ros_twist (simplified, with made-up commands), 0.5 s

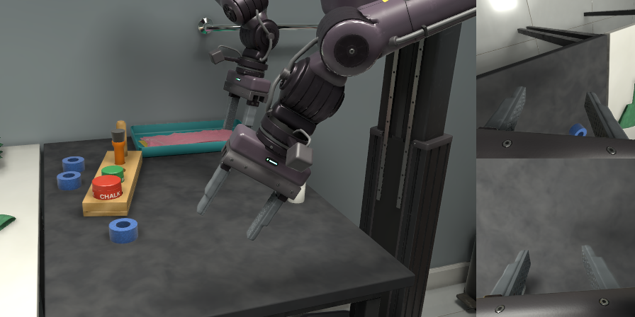R 297 -181 155, 24 -4 -97, -17 -99 0, 60. L 589 156 161, 39 -30 -87, 70 -52 49, 70. Base. Camera 999 654 487, -61 -71 -35, -77 64 2

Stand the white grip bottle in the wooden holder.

right_twist: {linear: {x: -0.128, y: 0.186, z: -0.004}, angular: {x: 0.00, y: 0.42, z: 0.56}}
right_gripper: {position: 0.060}
left_twist: {linear: {x: 0.000, y: 0.002, z: 0.000}, angular: {x: 0.00, y: 0.00, z: 0.00}}
left_gripper: {position: 0.070}
cmd_vel: {linear: {x: 0.000, y: 0.000}, angular: {z: 0.000}}
